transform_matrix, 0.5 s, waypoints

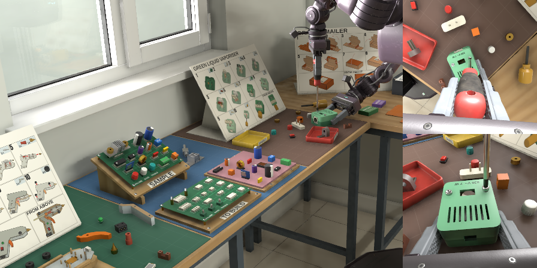R 455 -69 758, 21 87 -45, 97 -23 -1, 66. L 488 -42 948, -1 0 -100, 76 -65 -1, 31. Base. Camera -827 1508 1478, 75 -56 -36, -62 -78 -6
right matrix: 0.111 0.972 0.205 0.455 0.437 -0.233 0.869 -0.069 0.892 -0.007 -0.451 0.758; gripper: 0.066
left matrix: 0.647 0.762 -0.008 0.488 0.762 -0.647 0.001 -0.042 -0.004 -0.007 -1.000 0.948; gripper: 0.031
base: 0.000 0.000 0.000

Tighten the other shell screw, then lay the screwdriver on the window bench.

right matrix: 0.110 0.973 0.204 0.455 0.438 -0.232 0.869 -0.068 0.892 -0.006 -0.451 0.757; gripper: 0.056
left matrix: 0.972 -0.234 0.002 0.491 -0.234 -0.972 0.002 -0.044 0.002 -0.003 -1.000 0.945; gripper: 0.022
